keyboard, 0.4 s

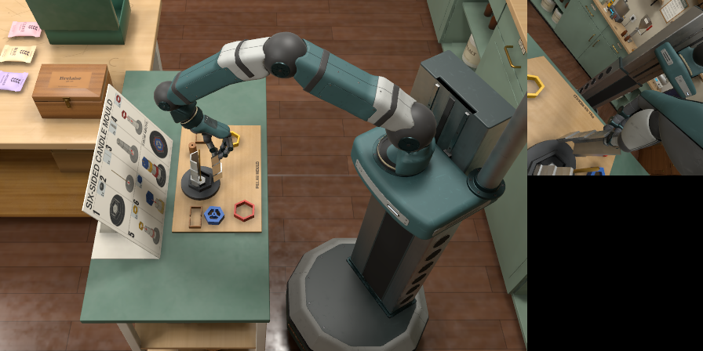R -109 1250 943, 0 98 -19, 100 0 1, 0, tips 15 40 125, 24 54 126, 6 55 125. Base. Camera 1418, 1 82 57, 100 -2 0

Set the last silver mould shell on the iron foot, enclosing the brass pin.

> a8 f2 s7 i2 e2
